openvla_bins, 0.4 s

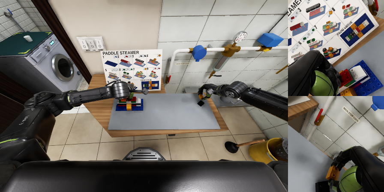R 403 1 667, 0 58 82, -9 -81 58, 26, tips 14 27 124, 24 68 125, 6 68 125, -10 43 56, -22 42 51. L -81 6 614, -1 58 81, -2 81 -58, 0, tips 23 -43 81, 18 -46 124, 6 -44 75, -10 -40 66, -22 -39 59. Base. Head 0 54. Camera 609, 0 -59 -81

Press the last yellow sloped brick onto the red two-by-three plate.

128 128 128 128 128 128 29 128 128 128 128 128 128 128 128 128 128 128 128 128 128 128 128 136 139 128 128 128 0 128 128 128 128 128 128 128 128 128 128 128 128 128 128 128 128 128 128 128 128
